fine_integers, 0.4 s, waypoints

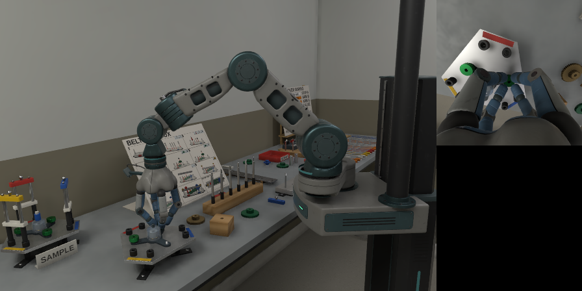R 580 122 87, 0 0 -100, -92 -38 0, 17, tips 0 -18 157, 18 0 157, 0 18 157, -18 0 157. Base. Camera 401 1010 492, 1 -98 -22, -100 0 -4
57961,12168,8650,-26100,17478,-32,1711,0,-1788,15718,1768,0,15700,0,1823,15741,-1799,0,15658,0,0,0

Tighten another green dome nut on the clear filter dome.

57966,12185,8143,-24986,19040,-34,233,0,-1388,15570,1131,0,15441,0,1035,15423,-1134,0,15337,1,0,1
